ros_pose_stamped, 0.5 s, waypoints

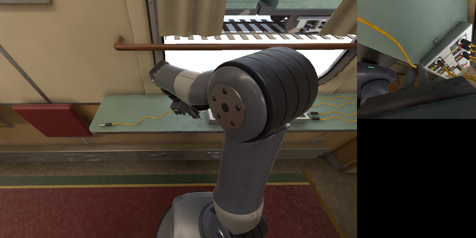R 428 82 72, 0 -55 -84, 87 -41 27, 12. Base. Head 0 50. Camera 18 154 521, 65 0 -76, 0 -100 0
pose: {position: {x: 0.4283, y: 0.0822, z: 0.0720}, orientation: {x: 0.828, y: 0.482, z: -0.147, w: 0.247}}
gripper: {position: 0.0125}
base: {forward: 0.0000, left: 0.0000, turn_left: 0.000}
head: {pan: 0.000, tilt: 0.865}

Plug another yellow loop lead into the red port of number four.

pose: {position: {x: 0.4305, y: 0.0713, z: 0.0912}, orientation: {x: 0.907, y: 0.375, z: -0.029, w: 0.189}}
gripper: {position: 0.0002}
